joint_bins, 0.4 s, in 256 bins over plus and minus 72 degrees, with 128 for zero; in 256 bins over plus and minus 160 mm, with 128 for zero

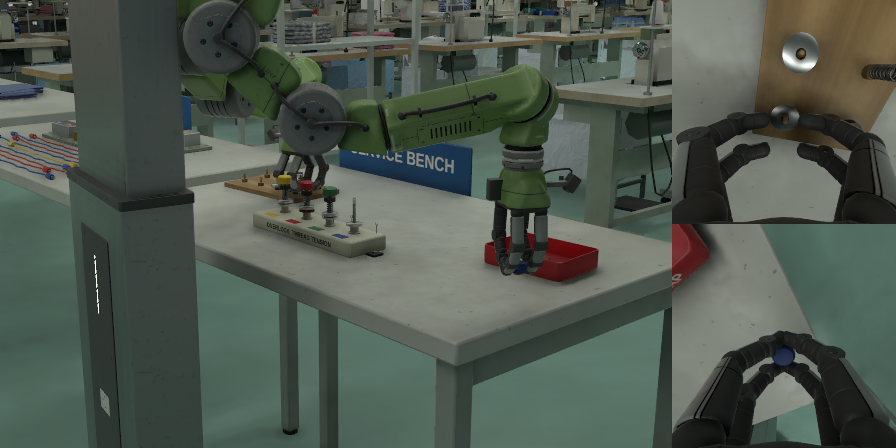R joints 30 -40 75 67 134 127 -147, 362 -357 886, 0 -1 -100, -30 -95 1, 0, tips 19 -3 146, 18 3 147, -18 3 146, -18 -3 147. L joints 35 -14 57 52 40 -118 -151, 417 434 839, 0 0 -100, 91 41 0, 28, tips 18 22 131, 18 -22 131, -18 -23 131, -18 23 130. Torso joints 769. Base. Camera -567 -1415 1313, 49 84 -25, 86 -50 0

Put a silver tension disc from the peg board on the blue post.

128 128 128 128 128 128 128 0 128 128 128 128 128 128 128 128 128 128 128 128 128 128 128 128 128 128 128 20 128 130 127 128 130 126 128 131 126 128 126 126 128 128 128 128
